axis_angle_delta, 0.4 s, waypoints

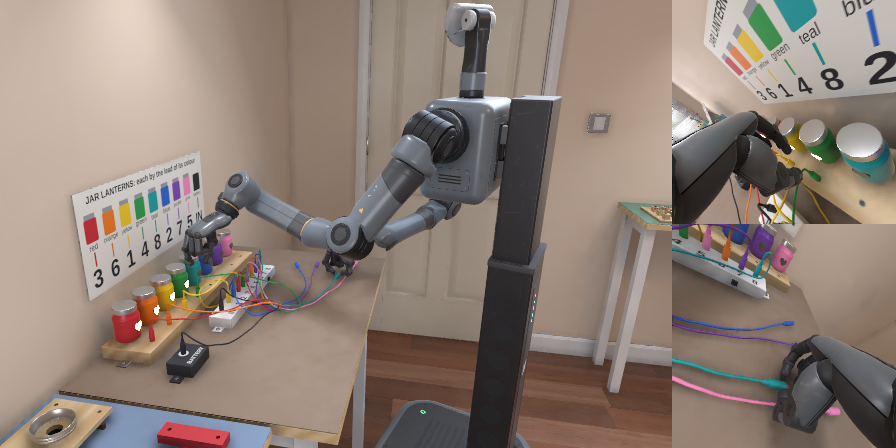R 388 78 7, -1 0 -100, 98 -21 -1, 7, tips 17 30 107, 25 63 109, 6 44 75, -13 41 66. L 601 440 135, 3 14 -99, -27 -95 -15, 8, tips 24 -26 124, 25 -67 125, 6 -35 75, -12 -33 68. Base. Camera -283 1255 617, 48 -82 -31, -86 -50 1

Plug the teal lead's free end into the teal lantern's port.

right position: 0.1 0.0 -1.0; rotation: 0.68 0.07 -0.73 0.1; gripper: 0.7; thumb: 0.0 -0.1 0.0; index: 0.0 0.0 0.0; middle: 0.0 0.0 0.0; ring: 0.0 0.0 0.0
left position: 0.0 0.0 0.0; rotation: -0.27 0.92 0.28 0.1; gripper: 0.8; thumb: 0.0 0.1 0.0; index: 0.0 0.0 0.0; middle: 0.0 0.0 0.0; ring: 0.0 0.0 0.0
base: 0.0 0.0 0.0
